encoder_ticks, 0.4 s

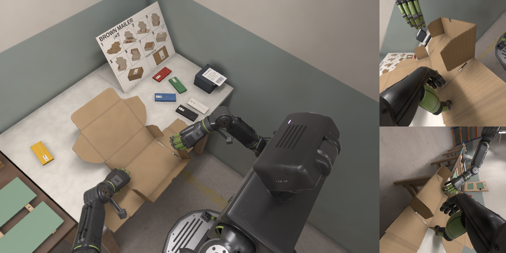R joints 3 23 -9 134 48 -82 -69, 391 -135 920, 59 -1 -80, 1 100 -1, 40, tips 15 19 124, 21 74 125, 4 75 126, -12 75 122, -27 77 109. L joints 69 48 -98 91 106 -32 -70, 479 142 819, 26 -4 -96, 2 100 -4, 46, tips 15 -16 124, 20 -78 125, 4 -78 125, -12 -78 122, -27 -80 110. Torso joints 451. Base. Camera 123 365 1883, 24 -50 -83, -80 -59 13
2077,2314,1950,3571,2590,1118,1264,40,15,19,124,21,74,125,4,75,126,-12,75,122,-27,77,109,2834,2591,931,3087,3257,1682,1250,46,15,-16,124,20,-78,125,4,-78,125,-12,-78,122,-27,-80,110,451,0,0,2048

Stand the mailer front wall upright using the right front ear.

2020,2311,1944,3547,2567,1176,1226,30,15,24,124,21,70,125,4,69,125,-12,70,122,-27,71,109,2810,2589,945,3069,3286,1680,1209,48,19,-16,126,20,-78,125,4,-78,125,-12,-78,122,-27,-80,110,450,0,0,2048
